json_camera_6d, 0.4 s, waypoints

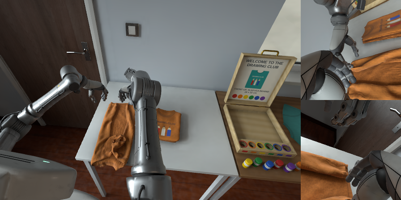R -159 10 1093, -6 70 71, -85 -41 34, 37, tips 14 24 134, 25 77 135, 6 77 135, -11 78 132. L -303 -3 991, -4 72 70, -87 32 -37, 32, tips 15 -26 134, 25 -75 136, 6 -75 135, -11 -75 132. Base. Camera 863, 4 -72 -70
{"right": {"position": [-0.159, 0.010, 1.093], "rotation": [-0.527, 0.580, -0.621, -0.848, -0.410, 0.337], "gripper": 0.037, "thumb": [0.014, 0.024, 0.134], "index": [0.025, 0.077, 0.135], "middle": [0.006, 0.077, 0.135], "ring": [-0.011, 0.078, 0.132]}, "left": {"position": [-0.303, -0.003, 0.991], "rotation": [0.488, 0.621, -0.614, -0.872, 0.318, -0.372], "gripper": 0.032, "thumb": [0.015, -0.026, 0.134], "index": [0.025, -0.075, 0.136], "middle": [0.006, -0.075, 0.135], "ring": [-0.011, -0.075, 0.132]}, "base": [0.000, 0.000, 0.000]}

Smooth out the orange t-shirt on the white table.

{"right": {"position": [-0.129, 0.090, 0.984], "rotation": [-0.351, 0.641, -0.682, -0.928, -0.333, 0.165], "gripper": 0.036, "thumb": [0.015, 0.025, 0.134], "index": [0.025, 0.076, 0.135], "middle": [0.006, 0.077, 0.135], "ring": [-0.011, 0.077, 0.132]}, "left": {"position": [-0.303, -0.003, 0.991], "rotation": [0.488, 0.622, -0.613, -0.872, 0.317, -0.373], "gripper": 0.032, "thumb": [0.015, -0.026, 0.134], "index": [0.025, -0.075, 0.136], "middle": [0.006, -0.074, 0.135], "ring": [-0.011, -0.075, 0.132]}, "base": [0.000, 0.000, 0.000]}
